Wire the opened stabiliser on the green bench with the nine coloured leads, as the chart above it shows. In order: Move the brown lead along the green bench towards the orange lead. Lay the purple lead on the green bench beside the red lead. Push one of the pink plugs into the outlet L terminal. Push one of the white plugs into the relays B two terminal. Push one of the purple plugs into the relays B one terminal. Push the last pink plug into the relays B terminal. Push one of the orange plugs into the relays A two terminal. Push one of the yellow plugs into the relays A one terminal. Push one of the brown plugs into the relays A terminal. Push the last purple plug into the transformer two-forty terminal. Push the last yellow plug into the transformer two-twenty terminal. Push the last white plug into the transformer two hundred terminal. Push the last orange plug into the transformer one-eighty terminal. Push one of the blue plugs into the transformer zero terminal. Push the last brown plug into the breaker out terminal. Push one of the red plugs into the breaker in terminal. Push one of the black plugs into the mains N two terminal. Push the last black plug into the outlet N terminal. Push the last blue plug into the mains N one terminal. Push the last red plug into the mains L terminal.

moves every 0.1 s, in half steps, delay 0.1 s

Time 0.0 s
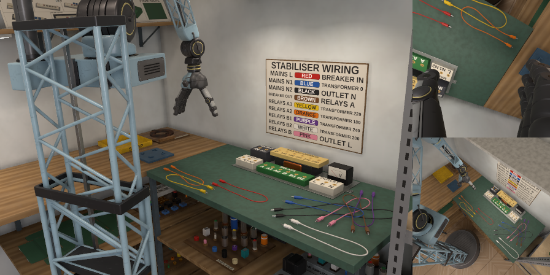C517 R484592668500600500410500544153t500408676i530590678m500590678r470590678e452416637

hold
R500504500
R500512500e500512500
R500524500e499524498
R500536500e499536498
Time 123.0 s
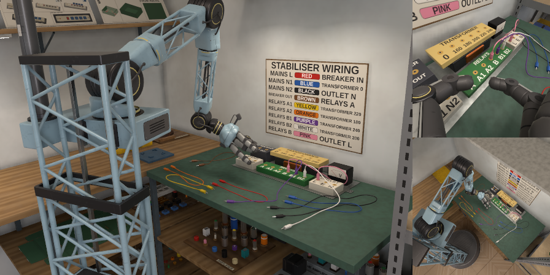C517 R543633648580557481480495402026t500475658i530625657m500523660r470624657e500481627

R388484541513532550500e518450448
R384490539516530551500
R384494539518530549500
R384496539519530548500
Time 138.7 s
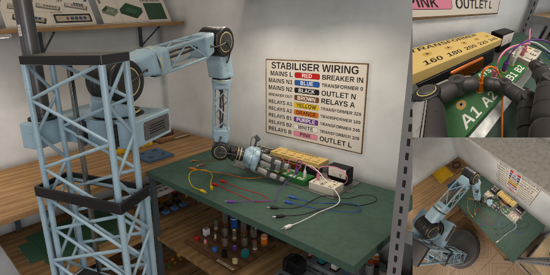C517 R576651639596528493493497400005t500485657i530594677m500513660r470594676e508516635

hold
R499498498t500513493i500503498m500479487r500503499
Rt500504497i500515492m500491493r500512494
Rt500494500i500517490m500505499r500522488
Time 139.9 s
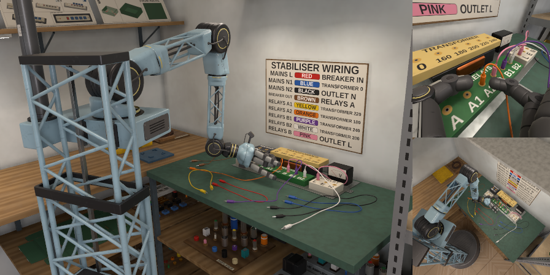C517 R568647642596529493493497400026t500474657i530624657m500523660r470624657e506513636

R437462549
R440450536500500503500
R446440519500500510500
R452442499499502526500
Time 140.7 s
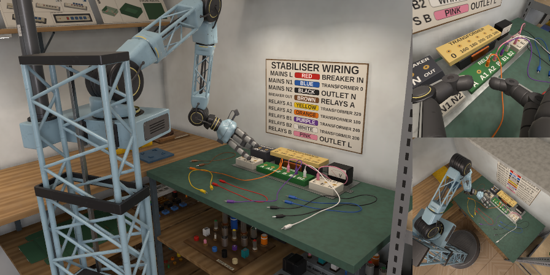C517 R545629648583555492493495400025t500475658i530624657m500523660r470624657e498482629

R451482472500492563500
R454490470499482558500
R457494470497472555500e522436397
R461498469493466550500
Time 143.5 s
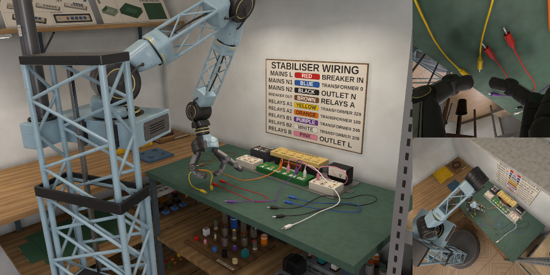C517 R498650612514594470599489510025t500475658i530624657m500523660r470624657e525481597

R500500500
hold
hold
R500502500
hold
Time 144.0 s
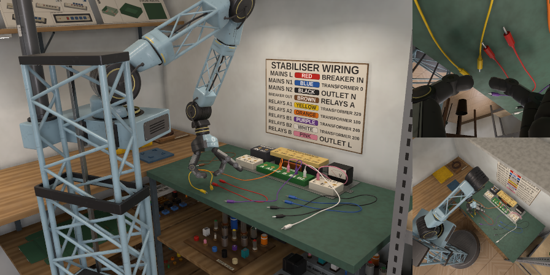C517 R498650612514594470599489510025t500475658i530624657m500523660r470624657e525481596

R500502500
hold
hold
R503508500500510500500
R504518502500522500500
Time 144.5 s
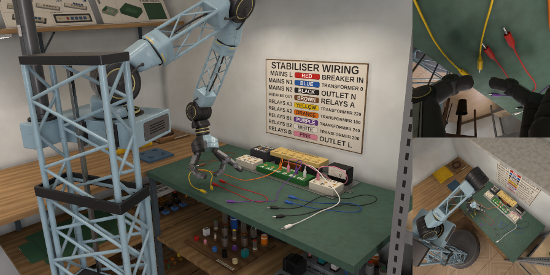C517 R498651612513594470599489509025t500475658i530624657m500523660r470624657e525482597

R504524502500528500500
R502524503500526500500
R502522503500526500500
R502522503500524500500
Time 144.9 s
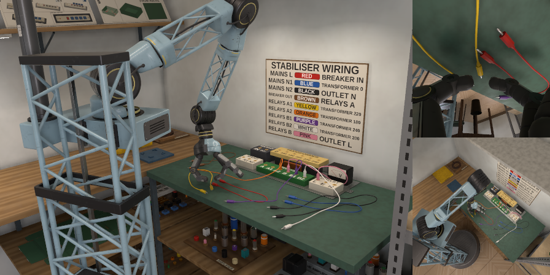C517 R499655613508594468599489490025t500475658i530624657m500523660r470624657e528486596

R503526500500516500500
R500526500
R500520500
R500514500
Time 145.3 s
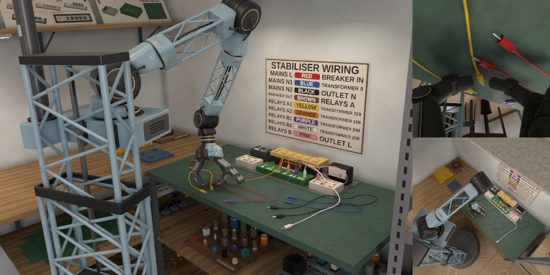C517 R499661613504594467597489481025t500475658i530624657m500523660r470624657e530491597

hold
R500502500
hold
hold
R500500500
R500502500
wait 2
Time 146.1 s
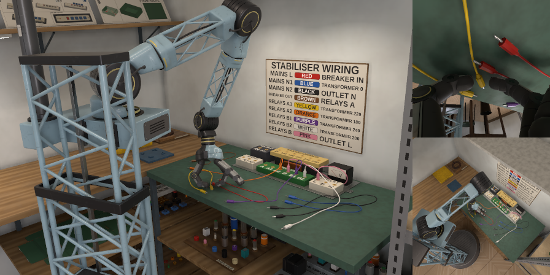C517 R499662613505594467598489481025t500475657i530624657m500523660r470624657e531493598

Rt500501501m500499501
Rt500504501m500496501
hold
Rt500504500m500495500
Rt500503500m500494500
Rt500503500
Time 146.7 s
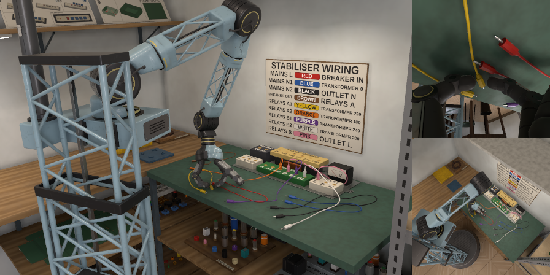C517 R499662613504594467598489481018t500479658i530624657m500519660r470624657e531493598

Rt500503500m500495500
Rt500503500m500494500
Rt500504500m500494500
Rt500504500m500494500
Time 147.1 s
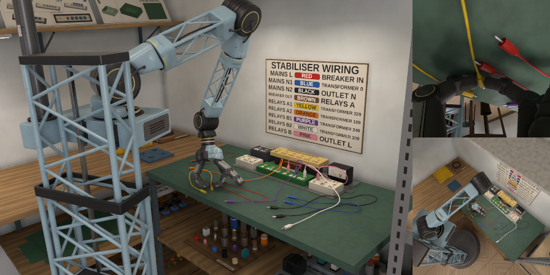C517 R499662613505594467598489481009t500482658i530624657m500513661r470624657e531493598

Rt500502498i500499501m500495496r500499501
Ri500497503r500497503
Ri500495504r500495504
R500494500t500504498m500494497r500494505e504498492
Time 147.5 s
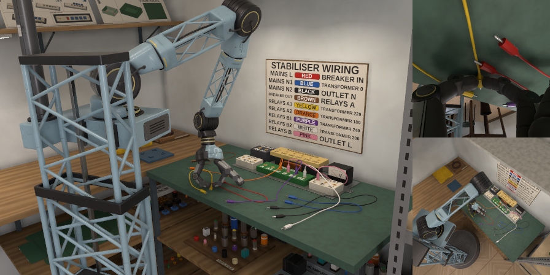C517 R499662613505594467598489481005t500483658i530624658m500511660r470624658e531493598

R500486500
R500470500t500505498i500496503m500494498r500495504
R500458500i500495504m500493497r500495504
R500450500t500506497i500493505m500492496r500494504
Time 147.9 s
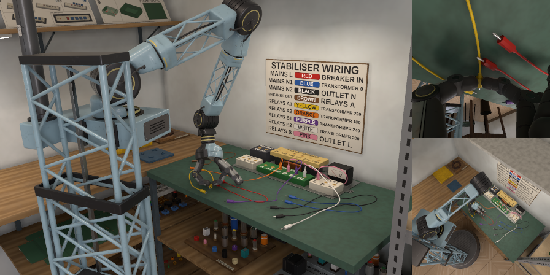C517 R499659613505594467598489481005t500483658i530619662m500510660r470617663e531491596

R499450498i500492505m500491496r500493505
R500468500t500507496i500492505m500490495r500492505
Ri500492505m500489494r500492505
Rt500508496i500492505m500488494r500492505
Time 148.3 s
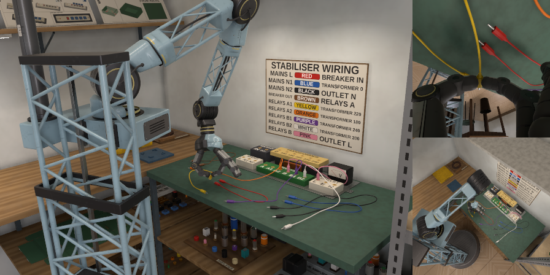C517 R499650613505595468598488481004t500483658i530610668m500510660r470610669e528482592

Ri500492505r500492504
Ri500491504r500493503
R504486502500504500500
R516460508500512500500i500495502r500496502
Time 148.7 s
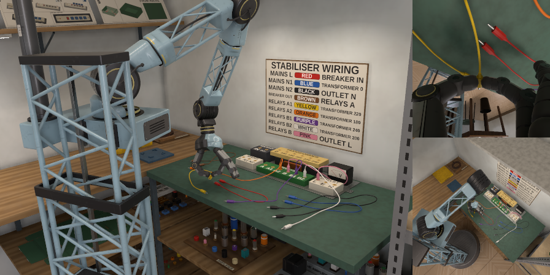C517 R499650613505594467598489481004t500483658i530600674m500510660r470599674e529483592

R529442515500524500500
R540446520500542500500t500509495m500487493
R548456523506556498500t500511494m500485491
R551464524512558493500t500512492m500483489
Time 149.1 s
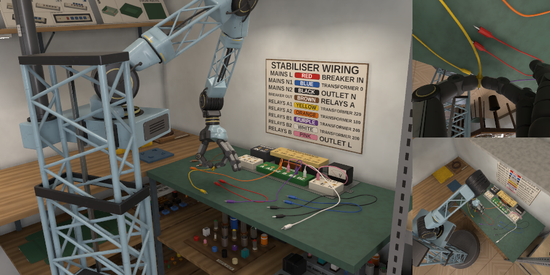C517 R504640616499595467593488464004t500483658i530595676m500510661r470596676e528476584

R550468522516554485500t500513492
R545474523518546474500t500514492i500501500m500481488r500501499
R544478524516540465500i500503499m500480487r500502499
R540480522512534460500t500515491i500503499m500479487r500503499
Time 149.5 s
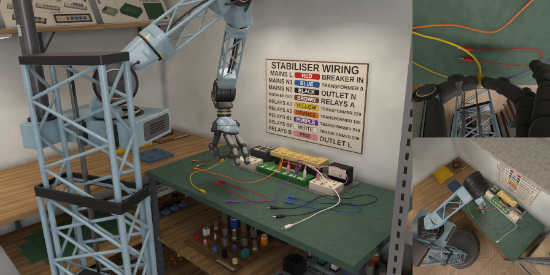C517 R514634621499598478571486431004t500483659i530595676m500510661r470595676e525467577

R537484522506530458500m500479486r500503499
R539486525500528454500t500515490m500478485
R544488527498528451500e439496592
R549488531497530450500t500516489i500499500m500476484r500499500
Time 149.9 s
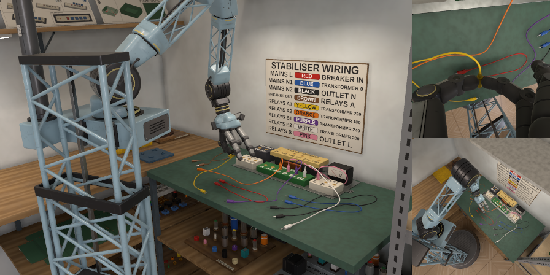C517 R523630626522596482546473415004t500483659i530598675m500510661r470599675e511459591

R556490533497532447500
R561494537503532448500t500517488i500498501m500475483r500498501
R561498537510528447500
R560502529520520447500i500498501r500498501
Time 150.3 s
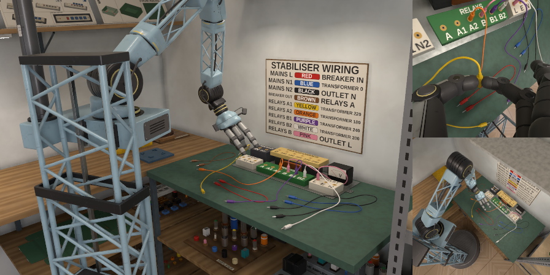C517 R537628634551581473510463407004t500483659i530597675m500510661r470597675e501465612

R557508525527510446500e483548563
R553512523530500447500e492558559
R550518522530494447500e499572558
R548522523529492445500
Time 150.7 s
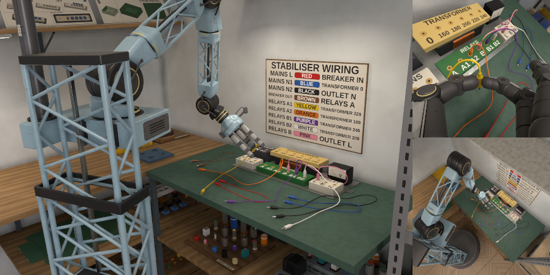C517 R549629639576563483493482402004t500483659i530595676m500510661r470596676e499476623

R548530523524494446500
R554546524517496454500
R559560521509496463500t500517489m500474482r500499500
R548562513505498476500
